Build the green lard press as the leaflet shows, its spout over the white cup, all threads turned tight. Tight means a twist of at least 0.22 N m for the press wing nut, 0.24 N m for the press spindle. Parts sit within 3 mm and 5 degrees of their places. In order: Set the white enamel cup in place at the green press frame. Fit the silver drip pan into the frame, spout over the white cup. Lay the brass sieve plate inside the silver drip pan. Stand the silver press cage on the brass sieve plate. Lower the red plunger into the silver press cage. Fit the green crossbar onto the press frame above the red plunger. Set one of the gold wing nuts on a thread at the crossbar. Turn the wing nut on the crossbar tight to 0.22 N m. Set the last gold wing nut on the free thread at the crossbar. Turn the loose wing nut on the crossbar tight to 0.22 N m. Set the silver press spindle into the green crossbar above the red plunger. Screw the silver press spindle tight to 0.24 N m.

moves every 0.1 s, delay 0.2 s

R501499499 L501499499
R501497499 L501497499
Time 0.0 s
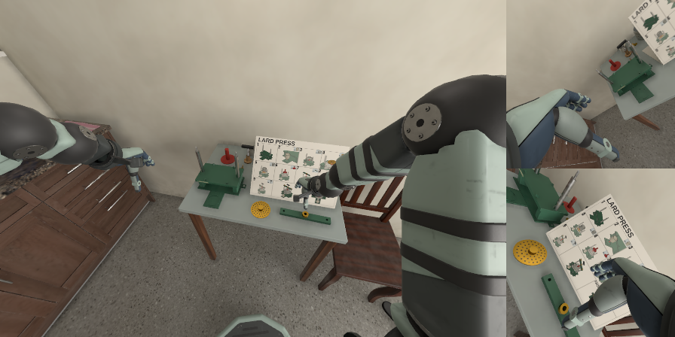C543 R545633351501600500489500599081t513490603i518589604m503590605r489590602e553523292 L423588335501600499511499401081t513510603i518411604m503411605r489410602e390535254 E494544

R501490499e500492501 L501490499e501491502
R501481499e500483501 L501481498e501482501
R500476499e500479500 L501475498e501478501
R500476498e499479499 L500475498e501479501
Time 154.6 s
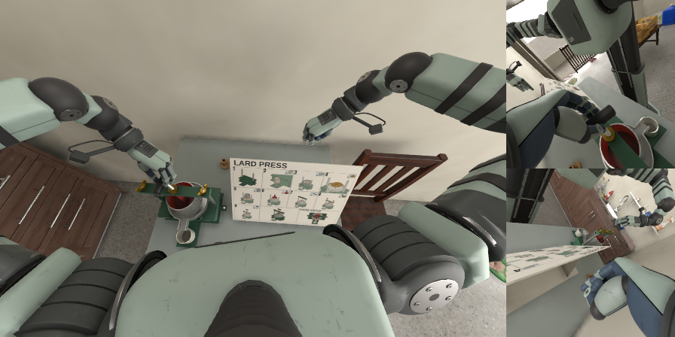C564 R545614328500600500403500474000t517537567i515540604m505537563r492534555e609548286 L437611294492594468403501524016t513476605i520448606m505448606r492464547e387538264 E492564

L504484494506499492500t500505500i500495500m500495500
L505489492511498485500t500507499i500492499m500492499r500501504
L505493491513498482500t500505500r500503505
L506494491513498482500t500502500r500502506
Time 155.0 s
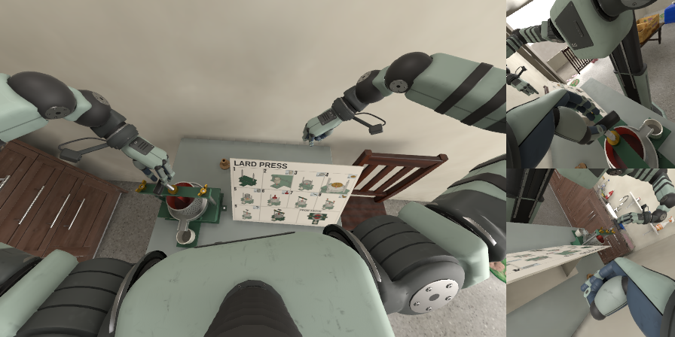C564 R545614328500600500403500474000t517537567i515540604m505537563r492534555e609548285 L438606293498596472403504524019t513478605i520446606m505446606r492464547e384538259 E492564

L506496493511498485500r500501504
L505497495507499489500r500500503
L503498497504500494500r500500502
hold
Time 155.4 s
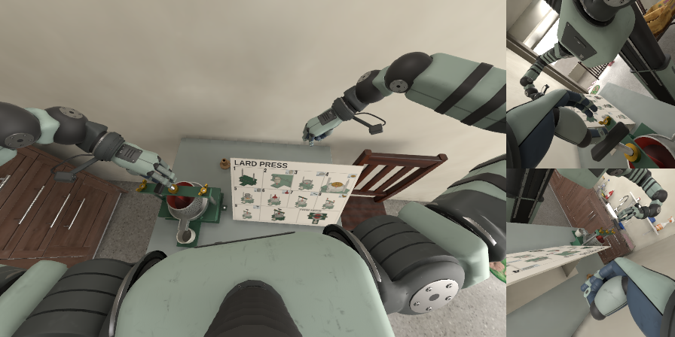C564 R546614328500600500403500474000t517537567i515540604m505537563r492534555e610548286 L442603291523597490406525523031t513483604i520439605m505439605r492466553e376551245 E492564

Lr500500501
hold
hold
hold
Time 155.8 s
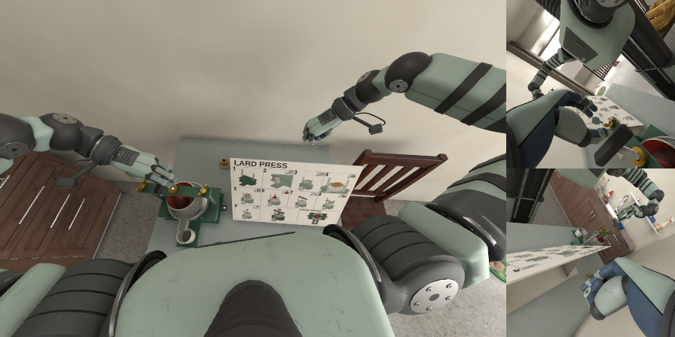C564 R545614328500600500403500474000t517537567i515540604m505537563r492534555e609548286 L442603291528596493407529524031t513482604i520439605m505439605r492466555e374554242 E492564

hold
L501500498
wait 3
Lt503498500i500497501m500499500
Lt524486498i501482500m500489503r500501506
Lt540469488i502464494m500467502r499493528
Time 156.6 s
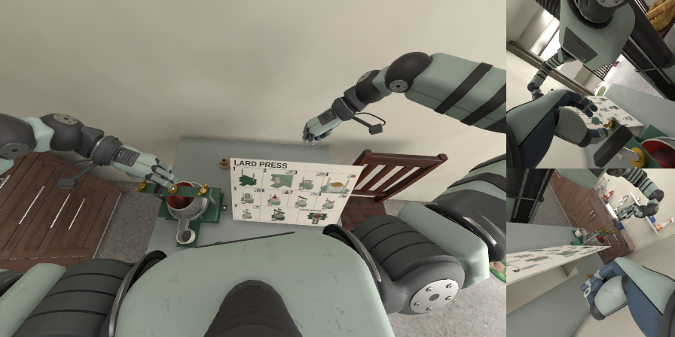C564 R545614328500600500403500474000t517537567i515540604m505537563r492534555e609548286 L442603291528596493407529524031t513482604i520439605m505439605r492466555e374554242 E492564

Lt540454474i502450481m499451493r496459545
Lt519447463i501462481m498448482r494421528
Lt497456467i500478485m498466483r495419499
Lt489473479i500492493m499484489r496447481
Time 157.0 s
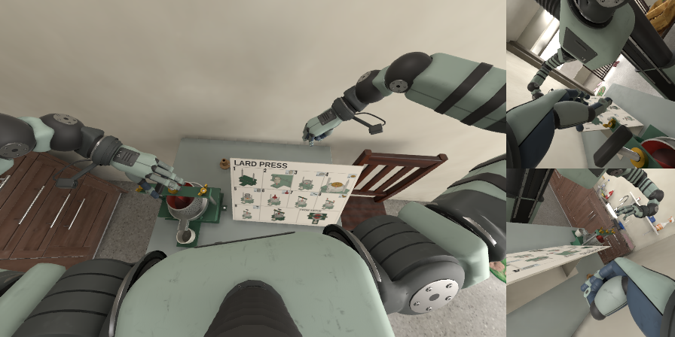C564 R545614328500600500403500474000t517537567i515540604m505537563r492534555e609548286 L442603291528596493407529524038t557449590i522397596m505400605r490449595e374554242 E492564

Lt495491492i499500500m500498497
Lt497504504i494518514m500519511r500502501
Lt494517511i491546522m500560511r502541518
Lt484529511i494566517m501578486r505577502
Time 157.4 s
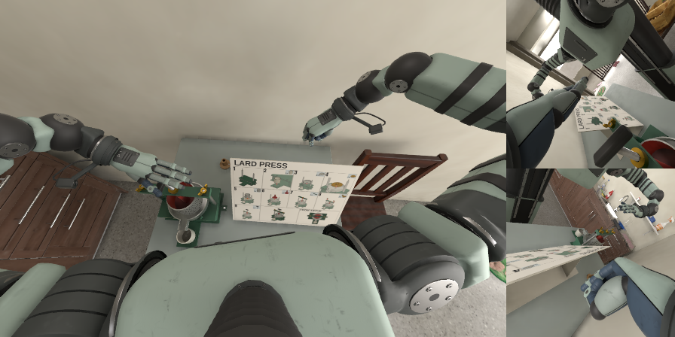C564 R545614328500600500403500474000t517537567i515540604m505537563r492534555e609548286 L442603291528596493407529524022t551415563i522385587m504378592r485380583e374554242 E492564

Lt474537502i498560506m501565464r506577470
Lt475533495i500536498m503532463r504547459
Lt483521495m502508481r502514470
Li500505499m500502494
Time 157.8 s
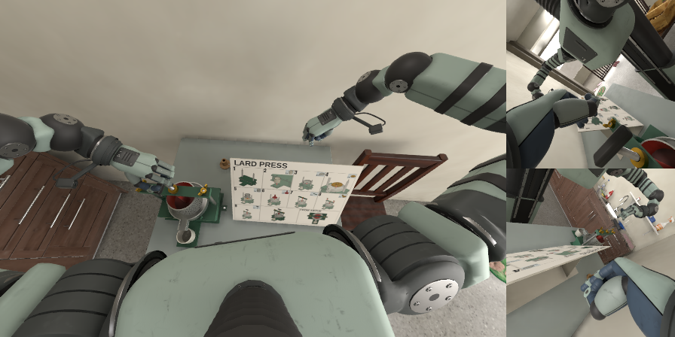C564 R545614328500600500403500474000t517537567i515540604m505537563r492534555e609548286 L442603291528596493407529524000t532446573i514451607m505460577r491462578e374554242 E492564

Lt496503497m500500495r500501494
L500503499500499500500t498502499r500500496
L500509499t499501499m500500497
L500514498499500499500t498501499
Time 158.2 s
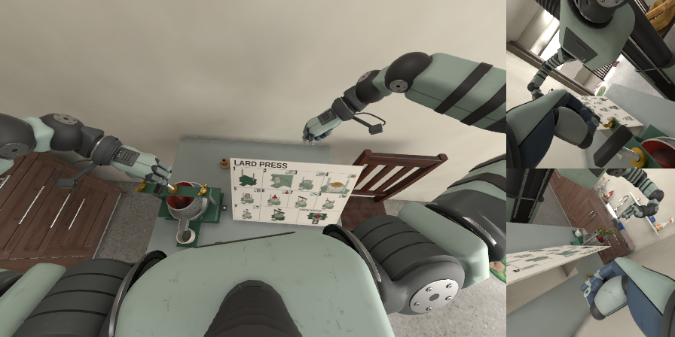C564 R545614328500600500403500474000t517537567i515540604m505537563r492534555e609548286 L442603291528596493407529524000t520461570i514459605m505463565r492467559e374554242 E492564

L500515499r500500499
L495512496
L487507491
L480503491
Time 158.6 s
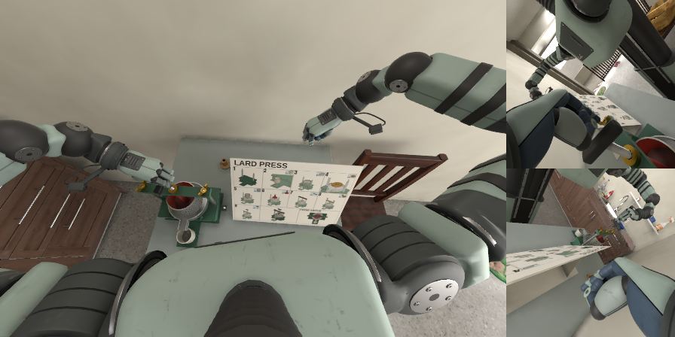C564 R545614328500600500403500474000t517537567i515540604m505537563r492534555e609548286 L442608290529595492407530523000t518462568i514460605m505463563r491466556e374555243 E492564

L476500496
L478500506
L482500515i500502500
L489500521
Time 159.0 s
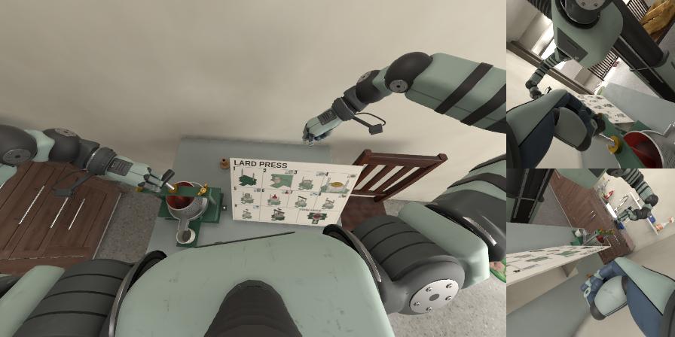C564 R545614328500600500403500474000t517537567i515540604m505537563r492534555e609548286 L433610289529595493407530523000t517463568i514457606m505463562r491466555e373558240 E492564

L498500524i501503499
L507500523i501504499
L516500519
L522500511e503501515
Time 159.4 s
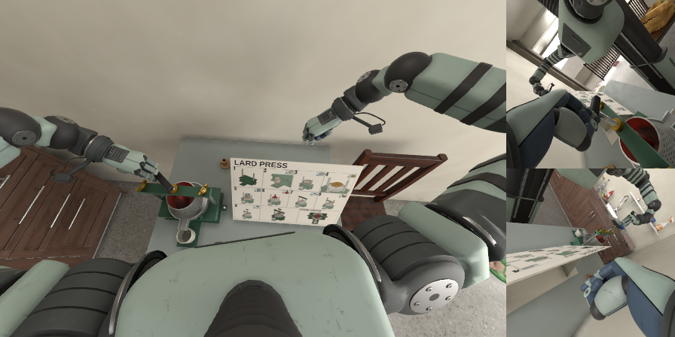C564 R545614328500600500403500474000t517537567i515540604m505537563r492534555e610548286 L430611298529595492407530523000t517463568i515461604m505463562r491466555e375552247 E492564

L525499501e500505508
L524499491501499500500
L520500483
L513500478i499497501
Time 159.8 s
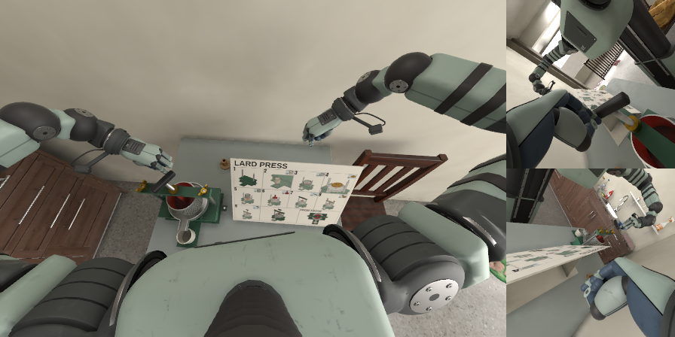C564 R546614328500600500403500474000t517537567i515540604m505537563r492534555e610548285 L439611301529596492407530523000t517463568i515464603m505463562r491466555e377552252 E492564

L505500474i499497501
L495500475i499497501
L485500478i499497501
L479500485i499497501
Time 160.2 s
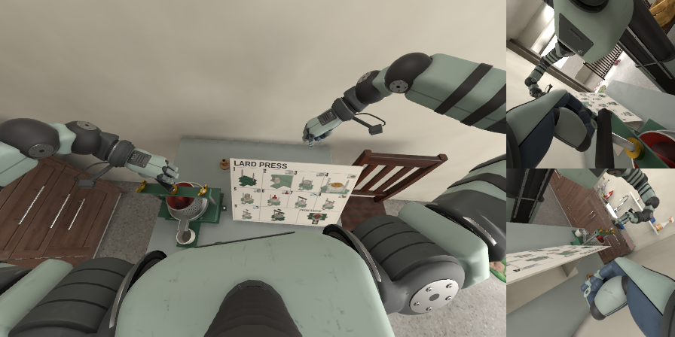C564 R545614328500600500403500474000t517537567i515540604m505537563r492534555e609548285 L443611292529596493407529523000t517463568i515461604m505463562r491466555e374555247 E492564

L476500494
L476500504i500501500
L479500513
L487500519i500503499
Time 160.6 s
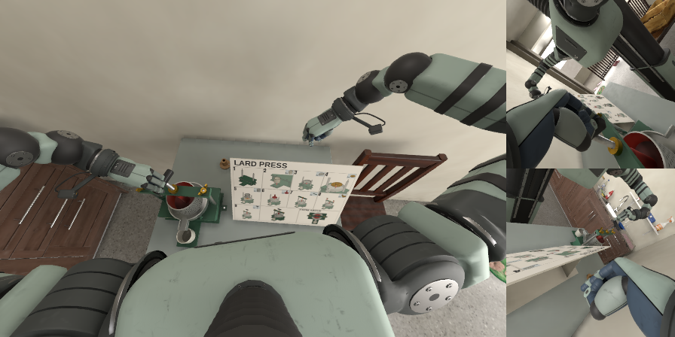C564 R545614328500600500403500474000t517537567i515540604m505537563r492534555e609548286 L436611288529596493407530523000t517463568i514456606m505463562r491466555e372560240 E492564

L495500524i500503499
L504500524i500503499
L513500521i500502499
L520500514i500503499
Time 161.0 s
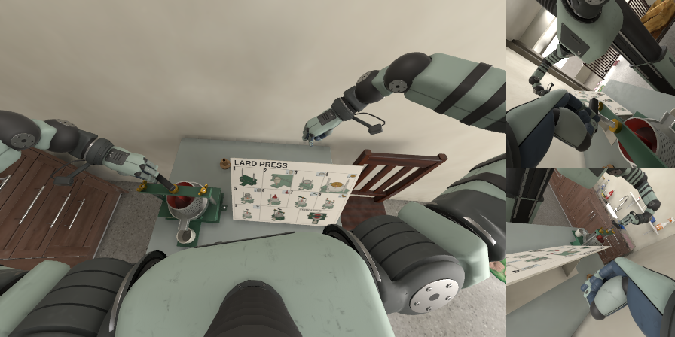C564 R545614328500600500403500474000t517537567i515540604m505537563r492534555e610548286 L430612297529596493407530522000t517463568i514459605m505463562r492466555e374555246 E492564

L524500505
L524499495
L522499487
L516500480i499496501
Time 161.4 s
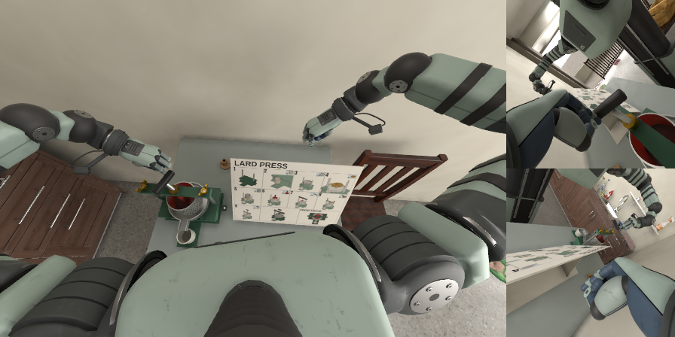C564 R546614328500600500403500474000t517537567i515540604m505537563r492534555e610548285 L438612301529596493407529523000t517463568i515465603m505463562r492466555e377552252 E492564

L509500475i499496502
L499500474i498494502
L489500476i499495502
L482500482i499497501
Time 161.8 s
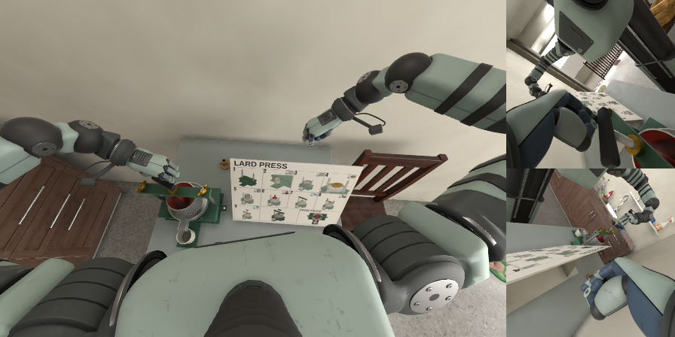C564 R545615328500600500403500474000t517537567i515540604m505537563r492534555e609548285 L443612293529596493407529523000t517463568i515461604m505463562r491466555e375555248 E492564

L477500490
L476500500
L478500509
L483500517e504491516
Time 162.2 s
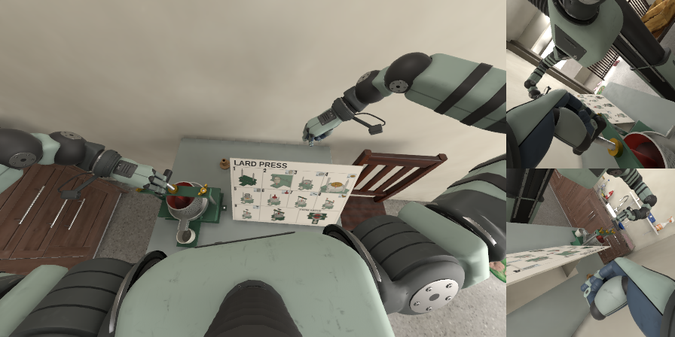C564 R545614328500600500403500474000t517537567i515540604m505537563r492534555e609548286 L437612288529596493407530523000t517463568i514455606m505463562r491466555e372560240 E492564

L491501523i500503499
L501501525i500504499
L510500524i500504499
L518499518i500503499
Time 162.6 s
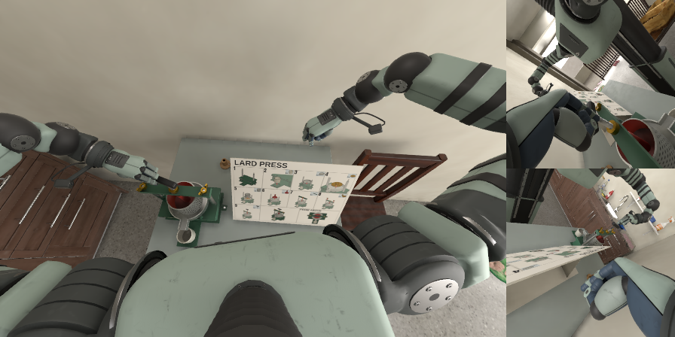C564 R545614328500600500403500474000t517537567i515540604m505537563r492534555e610548286 L430613296529595493407530522000t517463568i514457605m505463562r492466555e374557245 E492564

L523499509
L525499499
L523500490
L518500482i499497501
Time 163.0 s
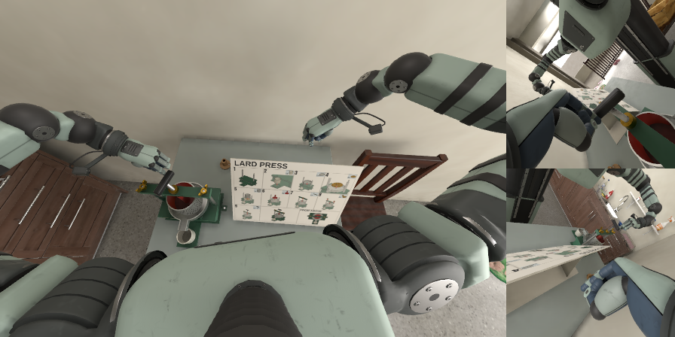C564 R546614328500600500403500474000t517537567i515540604m505537563r492534555e610548285 L437613302528596493407529523000t517463568i515464603m505463562r491466555e376554252 E492564

L511500476i499496501
L502500474i499496501
L493500475i499498501
L485500480i499498501
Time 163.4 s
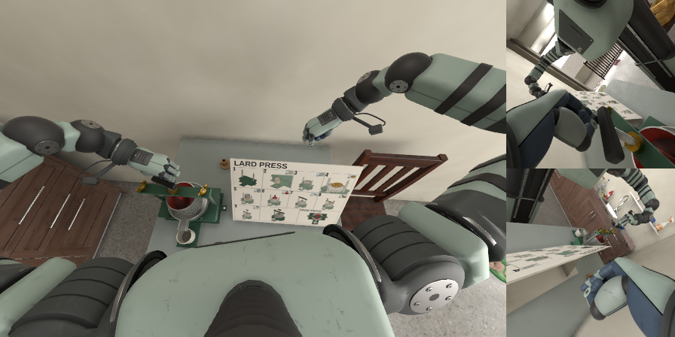C564 R545614328500600500403500474000t517537567i515540604m505537563r492534555e609548285 L443613294529596493407529523000t517463568i515462604m505463562r491466555e375556249 E492564

L478500487
L476500496i500500499
L477500506i500502499
L481500514i500503499
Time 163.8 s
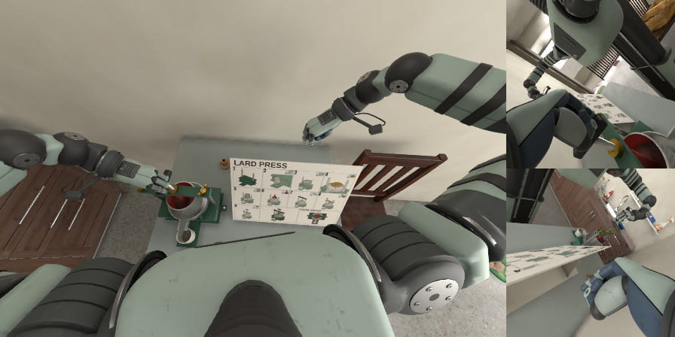C564 R545614328500600500403500474000t517537567i515540604m505537563r492534555e609548286 L436613288529596493407530522000t517463568i514456606m505463562r491466555e372561241 E492564

L487500521
L497500523
L506500523i500501499
L514500519
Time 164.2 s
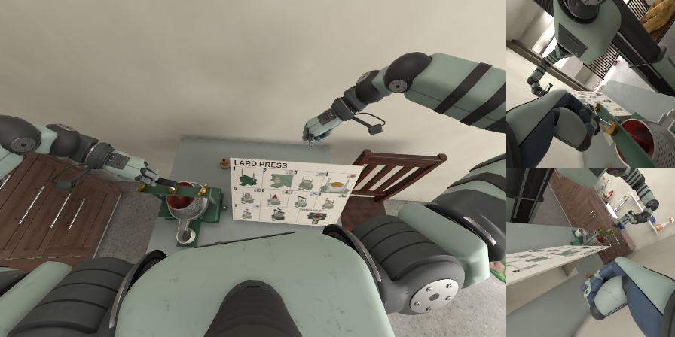C564 R545614328500600500403500474000t517537567i515540604m505537563r492534555e609548286 L430613295529596493407530522000t517463568i514459605m505463562r492466555e373558244 E492564

L521500512500500500500
L524499503i499496501
L524499494e499506503
L521500485i499494502
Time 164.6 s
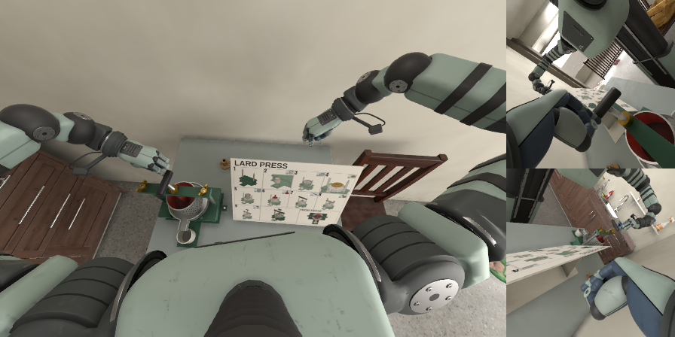C564 R546614328500600500403500474000t517537567i515540604m505537563r492534555e610548286 L436613302529596492407530523000t517463568i515464603m505463562r491466555e376554252 E492564

L515500478
L506500474i499494502
L496500474i499496501
L493500480
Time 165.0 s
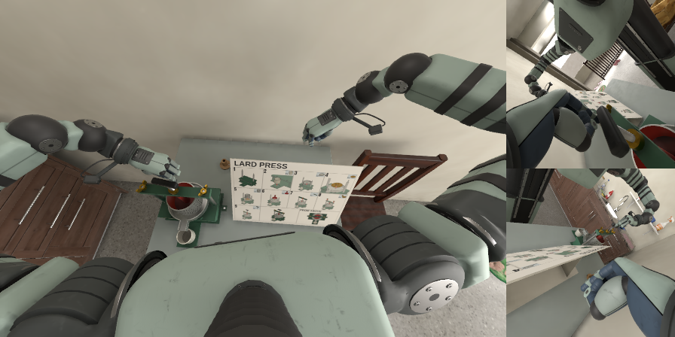C564 R545615328500600500403500474000t517537567i515540604m505537563r492534555e610548285 L444614295529596493407530523000t517463568i515460604m505463562r491466555e375557250 E492564

L496500489
Li500501500
Li500502499
Li500503499
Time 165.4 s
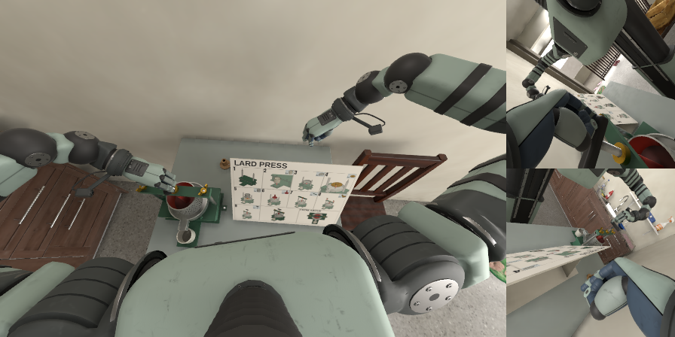C564 R545615328500600500403500474000t517537567i515540604m505537563r492534555e610548286 L442614289529596493407530523000t517463568i514456606m505463562r491466555e373561244 E492564

Li500504499
L499499499
L497499498
L495500498
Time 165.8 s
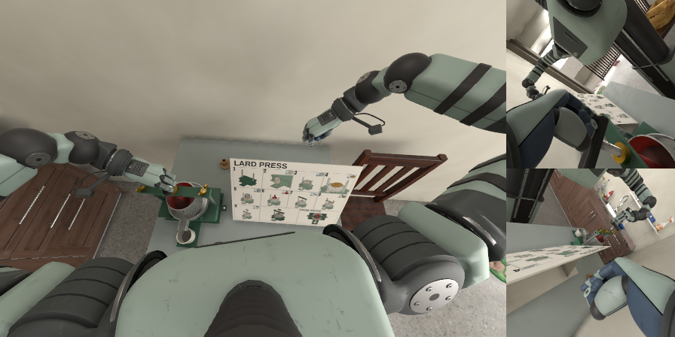C564 R545615328500600500403500474000t517537567i515540604m505537563r492534555e609548286 L442614289529595493407530523000t517463568i514457606m505463562r492466555e373561243 E492564

L493500498500501501500i501505498
L493500498
L493500498
L493499498i501507497
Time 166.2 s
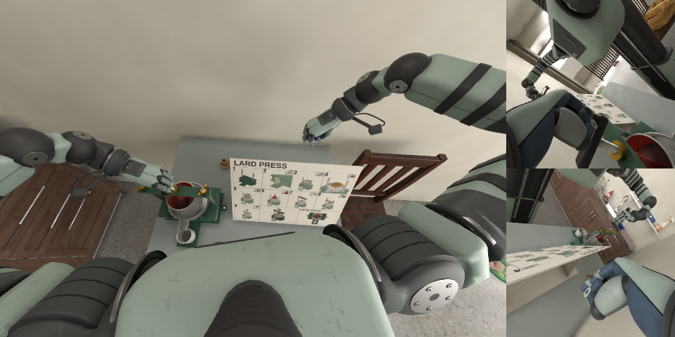C564 R545615328500600500403500474000t517537567i515540604m505537563r492534555e609548286 L440614289528596492407529523000t517463568i514456606m505463562r491466555e372561243 E492564

L492499498i501509497
L492500499i502511496
L491499499
L491499500i502514495
